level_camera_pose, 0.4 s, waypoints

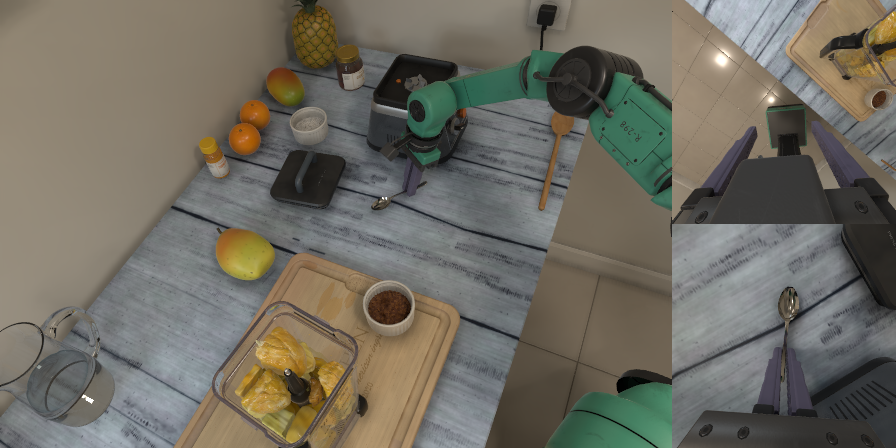R 35 844 701, -19 98 0, -47 -9 88, 6. L 48 471 3, 0 100 0, -31 0 95, 80. Camera 859, -12 80 59, 99 15 0
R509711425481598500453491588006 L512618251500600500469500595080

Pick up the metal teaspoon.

R509710425482598499453492588000
